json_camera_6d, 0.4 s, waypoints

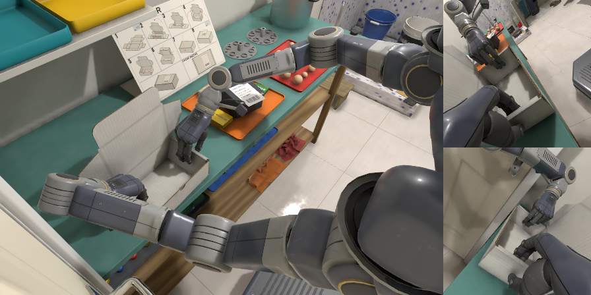R -87 23 858, -13 74 66, -60 47 -64, 21, tips 15 33 123, 24 69 125, 6 69 125, -10 42 59, -22 41 53. L -226 159 753, -3 64 77, -60 60 -52, 4, tips 14 -37 123, 22 -56 124, 6 -56 124, -11 -44 56, -22 -42 51. Base. Camera 1544, 2 -65 -76
{"right": {"position": [-0.087, 0.023, 0.858], "rotation": [0.788, 0.480, -0.385, -0.602, 0.471, -0.645], "gripper": 0.021, "thumb": [0.015, 0.033, 0.123], "index": [0.024, 0.069, 0.125], "middle": [0.006, 0.069, 0.125], "ring": [-0.010, 0.042, 0.059], "little": [-0.022, 0.041, 0.053]}, "left": {"position": [-0.226, 0.159, 0.753], "rotation": [0.799, 0.475, -0.369, -0.601, 0.604, -0.524], "gripper": 0.004, "thumb": [0.014, -0.037, 0.123], "index": [0.022, -0.056, 0.124], "middle": [0.006, -0.056, 0.124], "ring": [-0.011, -0.044, 0.056], "little": [-0.022, -0.042, 0.051]}, "base": [0.000, 0.000, 0.000]}

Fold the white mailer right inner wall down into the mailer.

{"right": {"position": [-0.087, 0.023, 0.859], "rotation": [0.788, 0.481, -0.384, -0.602, 0.472, -0.644], "gripper": 0.025, "thumb": [0.015, 0.030, 0.123], "index": [0.023, 0.071, 0.125], "middle": [0.006, 0.070, 0.125], "ring": [-0.010, 0.041, 0.059], "little": [-0.021, 0.041, 0.053]}, "left": {"position": [-0.225, 0.165, 0.758], "rotation": [0.802, 0.461, -0.378, -0.597, 0.609, -0.523], "gripper": 0.000, "thumb": [0.017, -0.065, 0.111], "index": [0.021, -0.044, 0.119], "middle": [0.005, -0.042, 0.117], "ring": [-0.011, -0.043, 0.056], "little": [-0.022, -0.042, 0.051]}, "base": [0.000, 0.000, 0.000]}
